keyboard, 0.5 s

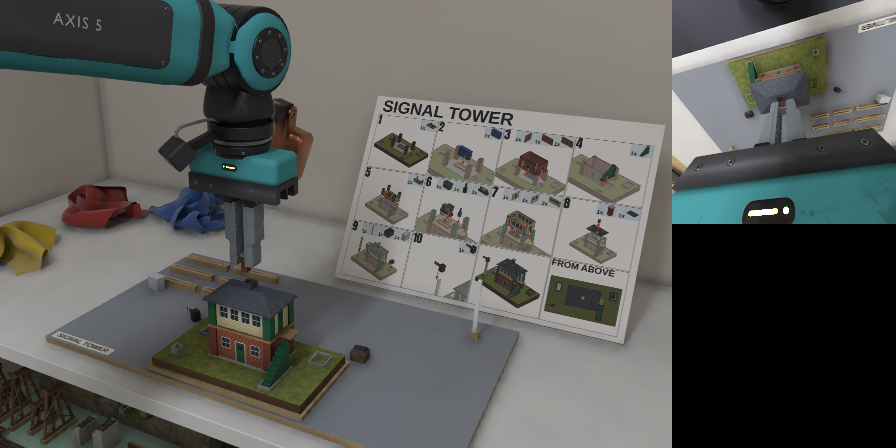R -97 297 669, 0 100 0, -89 0 45, 9. Camera 450, 1 36 93, 100 -2 0

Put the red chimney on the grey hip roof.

> d1 f2 x9
